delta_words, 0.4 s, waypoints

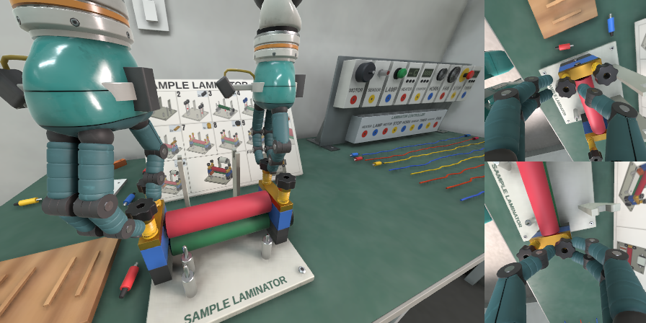R 47 123 263, 1 100 -2, -18 2 98, 20, tips 0 -22 145, 12 17 147, -12 15 147. L -114 122 144, -1 100 -1, 7 1 100, 35, tips 0 26 145, 12 -25 147, -12 -26 147. Base. Head 0 26. Camera 266, 0 44 90, 100 0 0

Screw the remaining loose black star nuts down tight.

R right 0 close 16t500522490i500482493m500482492 L right 0 ccw 50 open 1t500500500i500500500m500501500 E500500
